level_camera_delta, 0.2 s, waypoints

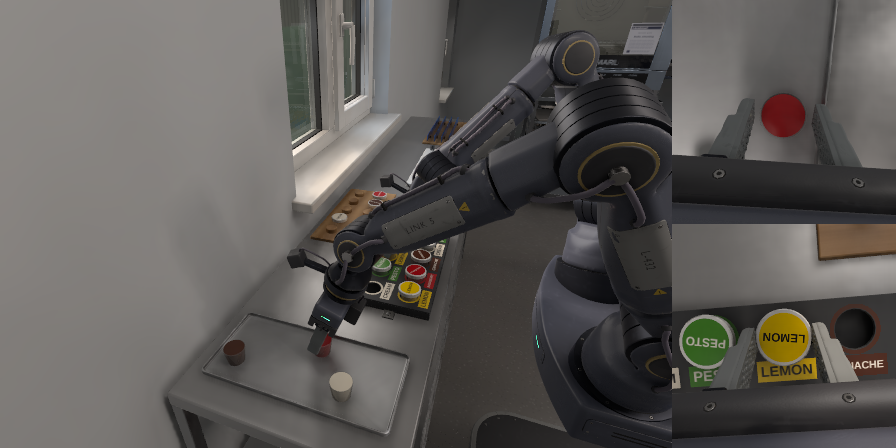R 118 506 787, -39 91 16, 37 -1 93, 46. L -40 510 505, -32 94 12, 37 0 93, 49. Base. Camera 556, -1 49 87, 100 3 0

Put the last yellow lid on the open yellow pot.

R500506500500500500498 L501509500500500500500 B500500500
